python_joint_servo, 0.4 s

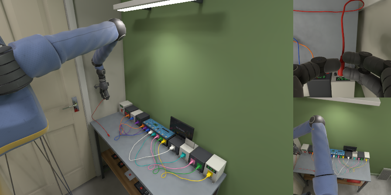R joints 106 -7 -125 89 -53 11 109, 727 222 234, 8 1 -100, 21 98 3, 2, tips 0 -14 160, 15 10 160, -15 12 160. Torso joints 891. Base. Camera 37 -882 814, 69 60 -41, 66 -75 1
arm.servo_j([1.844, -0.122, -2.180, 1.561, -0.927, 0.191, 1.900])
arm.gripper.move(0.002)
arm.move_thumb(0.000, -0.014, 0.160)
arm.move_index(0.015, 0.010, 0.160)
arm.move_middle(-0.015, 0.012, 0.160)
torso.move(0.891)
base.move(0.000, 0.000, 0.000)

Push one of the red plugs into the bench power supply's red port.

arm.servo_j([1.659, -0.142, -2.171, 1.311, -0.993, 0.198, 1.622])
arm.gripper.move(0.000)
arm.move_thumb(0.000, 0.007, 0.144)
arm.move_index(0.015, -0.007, 0.149)
arm.move_middle(-0.015, -0.007, 0.149)
torso.move(0.889)
